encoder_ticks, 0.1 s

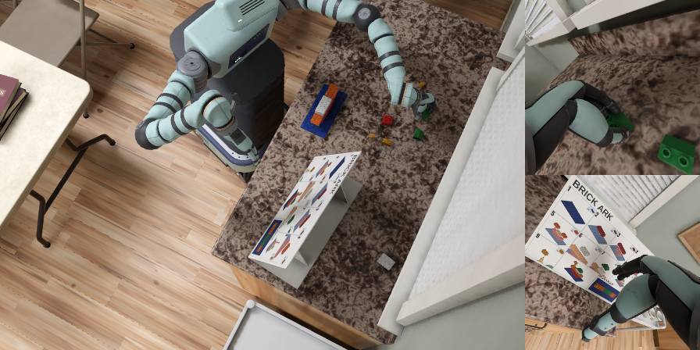R joints 108 90 -43 103 139 -127 86, 476 -315 292, 0 0 -100, 100 0 0, 81, tips 13 -10 103, 18 89 104, 3 90 105. L joints 110 44 -97 53 105 -104 153, 728 282 43, 27 -4 -96, -13 -99 0, 24, tips 13 -21 104, 18 -56 105, 3 -59 105. Torso joints 163. Base. Camera 1010 -648 1870, -27 19 -95, 69 73 -5
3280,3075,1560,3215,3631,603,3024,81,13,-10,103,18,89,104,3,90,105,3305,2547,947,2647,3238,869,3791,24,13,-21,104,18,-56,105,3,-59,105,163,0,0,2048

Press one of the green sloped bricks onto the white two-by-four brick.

3280,3074,1560,3214,3630,603,3023,81,13,-10,103,18,89,104,3,90,105,3311,2546,951,2639,3244,860,3785,9,13,-32,101,18,-49,104,3,-52,103,163,0,0,2048
